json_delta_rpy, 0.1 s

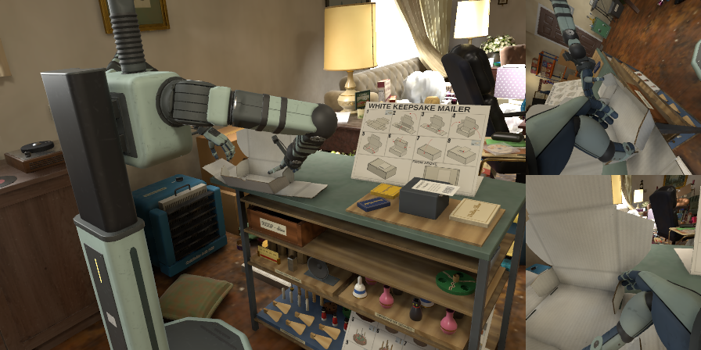R 523 -59 795, -10 78 -62, 99 3 -13, 81, tips 13 -23 96, 18 102 96, 3 103 97, -11 103 95. L 438 151 836, 24 4 -97, -17 98 0, 45, tips 13 -10 104, 18 -68 105, 3 -67 105, -10 -68 102. Base. Camera -503 -949 1283, 68 65 -35, 66 -74 -9

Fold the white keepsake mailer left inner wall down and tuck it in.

{"right": {"middle": {"middle_x": 0.5, "middle_y": 0.9, "middle_z": -1.0}}}
